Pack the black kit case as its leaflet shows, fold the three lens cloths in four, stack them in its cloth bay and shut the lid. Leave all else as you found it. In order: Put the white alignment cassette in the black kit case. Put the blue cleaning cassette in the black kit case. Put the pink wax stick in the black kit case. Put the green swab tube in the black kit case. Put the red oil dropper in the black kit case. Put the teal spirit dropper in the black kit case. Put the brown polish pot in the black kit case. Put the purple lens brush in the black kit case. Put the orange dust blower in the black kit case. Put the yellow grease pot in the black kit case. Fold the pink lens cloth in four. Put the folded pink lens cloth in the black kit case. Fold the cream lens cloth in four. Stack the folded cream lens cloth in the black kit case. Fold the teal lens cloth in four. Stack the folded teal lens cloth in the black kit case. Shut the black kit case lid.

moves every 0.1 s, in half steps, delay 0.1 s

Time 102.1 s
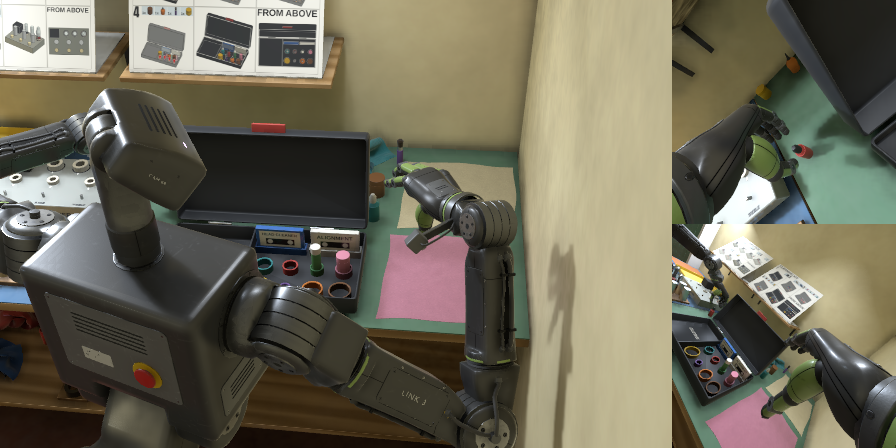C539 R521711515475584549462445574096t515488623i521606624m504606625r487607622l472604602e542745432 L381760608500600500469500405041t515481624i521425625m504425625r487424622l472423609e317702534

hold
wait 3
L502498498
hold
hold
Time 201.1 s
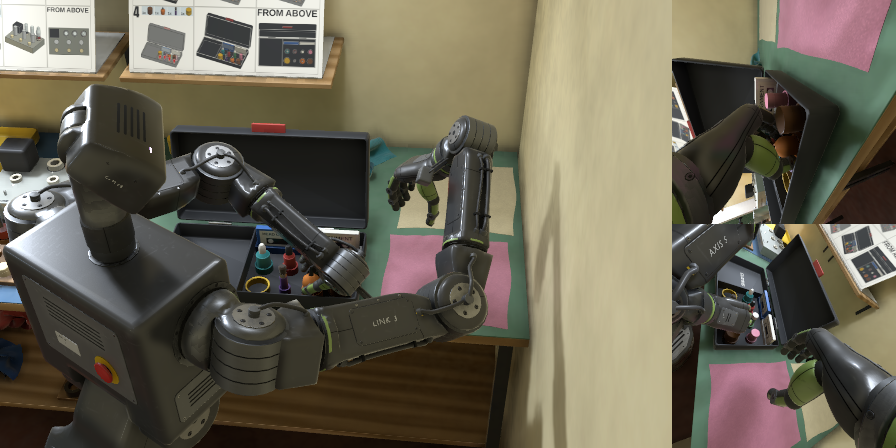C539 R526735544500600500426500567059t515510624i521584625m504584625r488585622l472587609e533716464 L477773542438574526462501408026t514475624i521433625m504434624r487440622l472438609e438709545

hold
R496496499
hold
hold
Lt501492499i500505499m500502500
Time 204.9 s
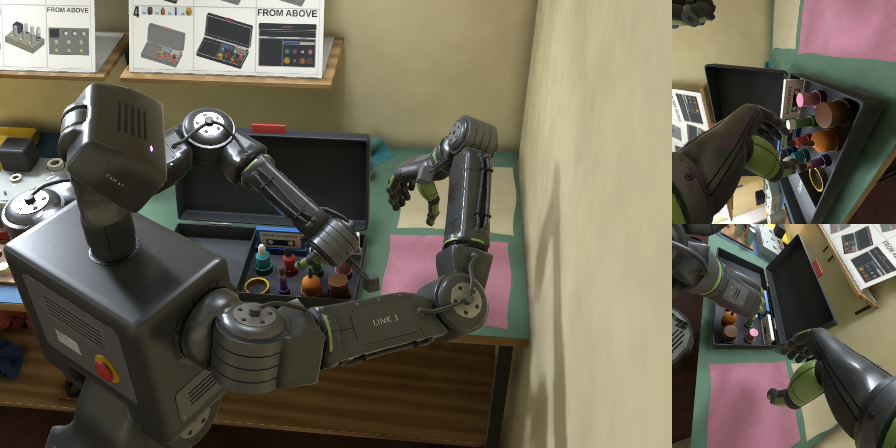C539 R526735544500600500426500567059t515510624i521584625m504584625r488585622l472587609e533716464 L476756544441574532453500412041t515481624i521425626m503426625r487425622l472423609e435694548

L470470522500530500500t500502500i500498500m500498500r500498500l500498500e460460532
L468482523500532500500e459450528
L468488523500532500500m500498500r500498500l501498500e457450526
L468492525500532500500t500501500i500499500e451458529
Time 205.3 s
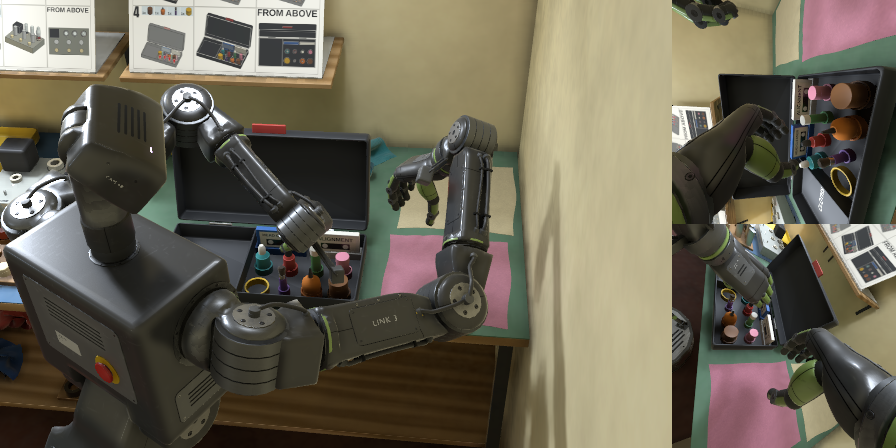C539 R526735544500600500426500567059t515510624i521584625m504584625r488585622l472587609e533716464 L470751549450574544434501425044t515483624i521423626m504424625r487423622l472421609e427686556

L467494527500532500500t500502500i500498500e447470530
L467494527500532500500r500499500e443474529
L468494525500532500500m500499500r500498500l500499500
L466494525500532500500t500501500i500499500
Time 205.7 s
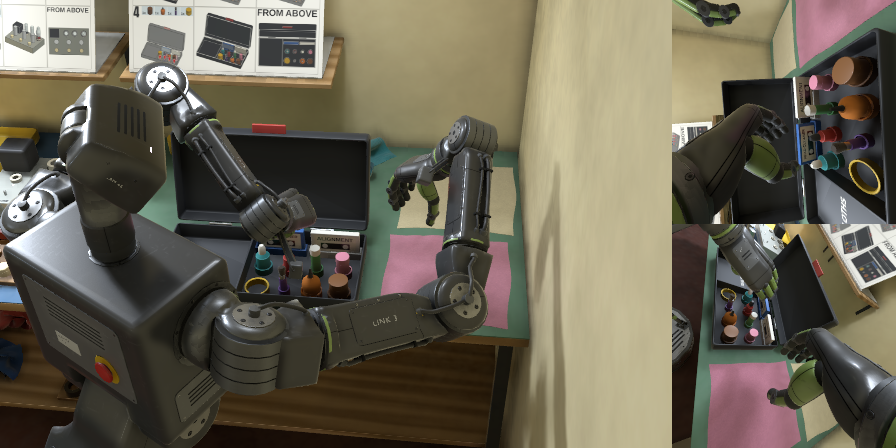C539 R526735544500600500426500567059t515510624i521584625m504584625r488585622l472587609e533716464 L464750556462574555418501443047t515485624i521422626m504422625r487422622l473420609e416678562

L463494527500532500500t500501500i500499500m500498500l500498500
L459494526498534500500
L452496525498534500500t500502500i500499500r500499500
L446498524500532500500i500499500
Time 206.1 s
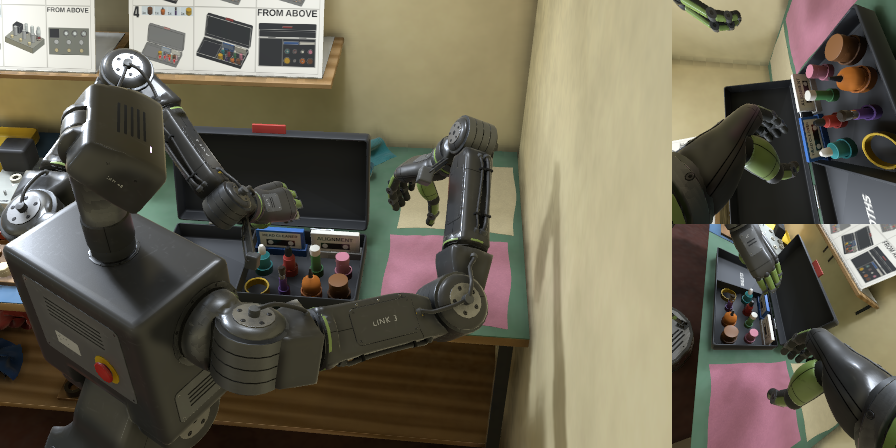C539 R526735544500600500426500567059t515510624i521584625m504584625r488585622l472587609e533716464 L457749562477574563406500465050t515485624i521421626m504420625r487420622l473418609e399674568

L442498521500532500500i500499500m500499500r500499500l500499500
L442498521500532500500i500499500e362530517
L442498521500532498500t500501500i500499500m500499500r500499500e343554507
L440498523498532498500i500499500e334560486
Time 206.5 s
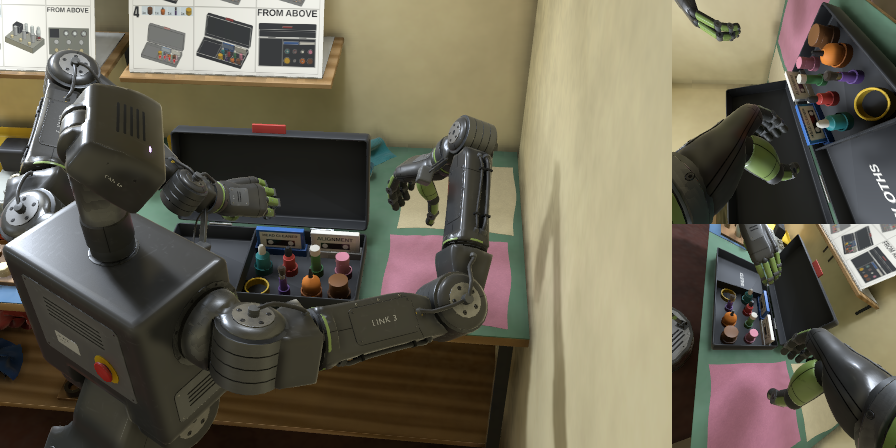C539 R526735544500600500426500567059t515510624i521584625m504584625r488585622l472587609e533716464 L446749567492574567401500489052t515487624i521420626m504420625r487419622l473417609e374676572

L437498524500532500500t500501500i500499500m500499500r500499500l500499500e338556464
L439498525500532500500i500499500e345558445
L440498523500532500500t500501500i500499500m500499500r500499500l500499500e361558429
L438498523500532500500i500499500e375552417
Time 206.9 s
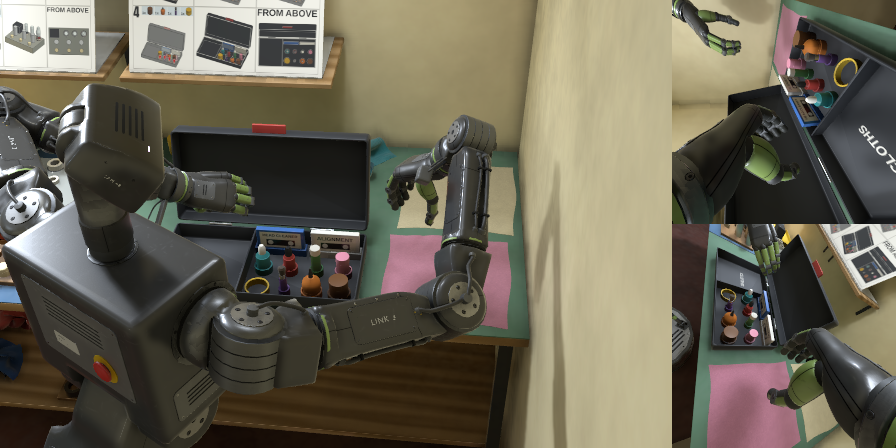C539 R526735544500600500426500567059t515510624i521584625m504584625r488585622l472587609e533716464 L433749572509575566401500513054t515488624i521419625m504419625r487418622l473416609e339689566

L433496524500528500500e394546412
L428496523500524500500
L422496522502520498500
L416496521502516498500
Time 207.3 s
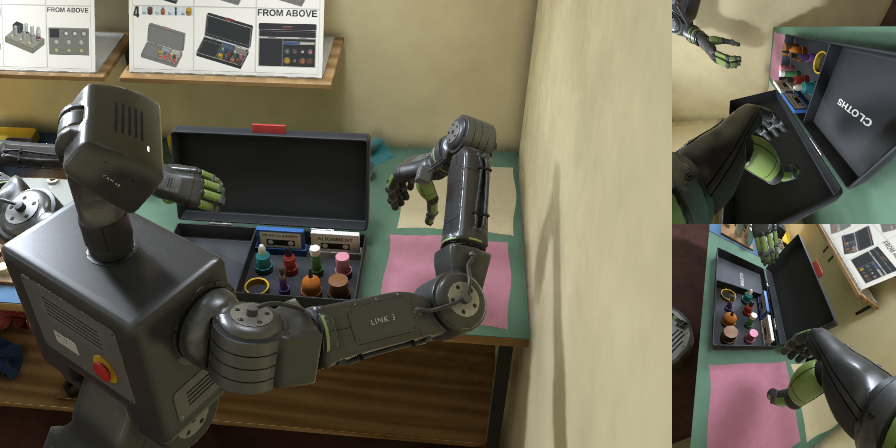C539 R526735544500600500426500567059t515510624i521584625m504584625r488585622l472587609e533716464 L419749577522575563405500532055t515488624i521418625m504418625r487418622l473415609e315699547

L412496520500512500500e450534409
L410496520500512502500e463532417
L412496520502512502500e477534429
L421498526502510500500
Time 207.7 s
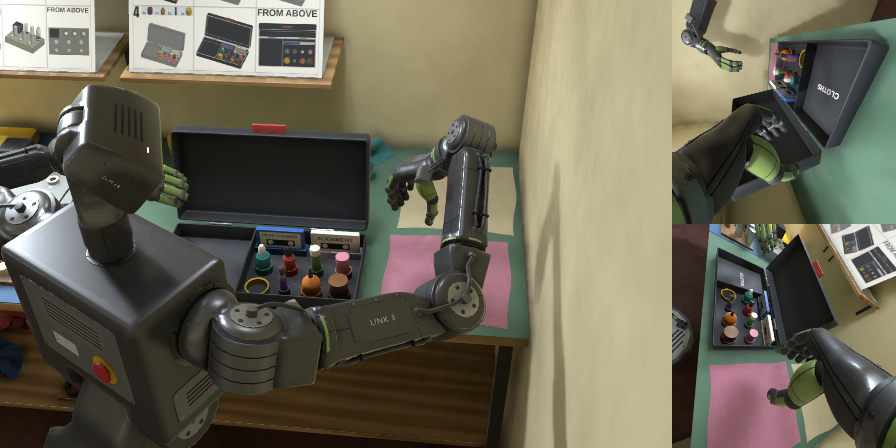C539 R526735544500600500426500567059t515510624i521584625m504584625r488585622l472587609e533716464 L400749582528574561409501540055t515488624i521418625m504418625r487418622l473415609e303707527

L432502536500506500500
L447506550
L461510565500496502500
L476512575500490502500
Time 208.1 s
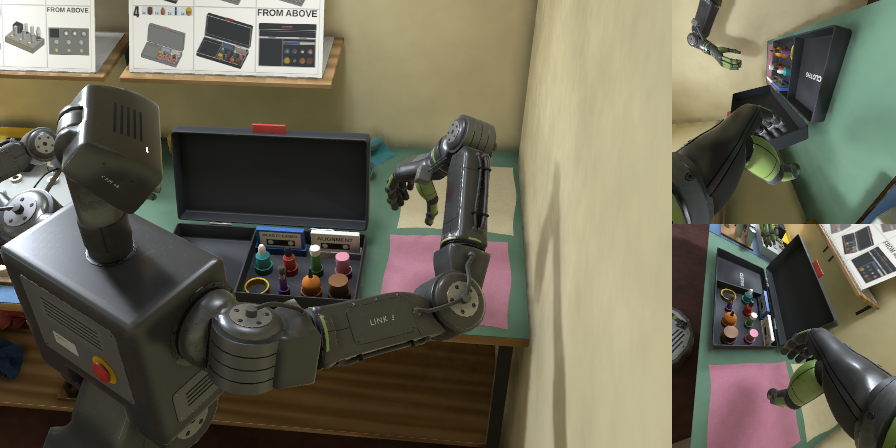C539 R526735544500600500426500567059t515510624i521584625m504584625r488585622l472587609e533716464 L386750591530574560410501544055t515488624i521418625m504418625r487418622l473415609e301711520

L487514581502486502500
L497520583502486500500
L505522582502486500500
L513524581500484500500
